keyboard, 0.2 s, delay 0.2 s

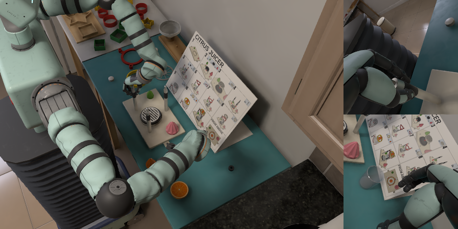R 83 1007 593, -1 100 0, 35 0 94, 65, tips 12 0 104, 17 78 106, 4 78 105. L -162 1067 895, 0 100 0, 99 0 -11, 8, tips 13 -29 104, 18 -50 105, 3 -50 104. Base. Camera 1999, -1 81 59, 100 1 0

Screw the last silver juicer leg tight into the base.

R> x1 L> a1 r1 q20 z6 thumb 0 2 0 index 0 -2 0 middle 0 -2 0
